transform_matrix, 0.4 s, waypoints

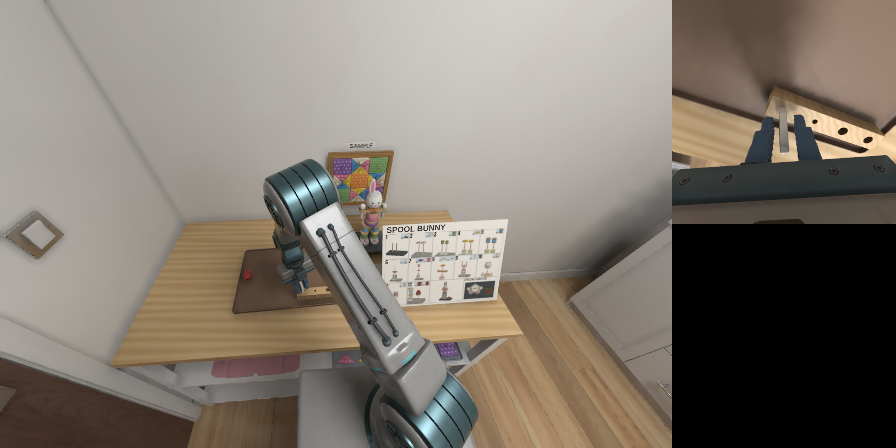R 452 236 825, -16 -10 -98, 50 -86 0, 22. Base. Camera 5 145 1562, 71 -5 -70, -7 -100 0
matrix: 0.849 0.503 -0.159 0.452 0.494 -0.864 -0.095 0.236 -0.185 0.002 -0.983 0.825; gripper: 0.022
base: 0.000 0.000 0.000

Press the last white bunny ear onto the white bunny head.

matrix: 0.849 0.504 -0.158 0.452 0.495 -0.864 -0.095 0.236 -0.185 0.002 -0.983 0.825; gripper: 0.007
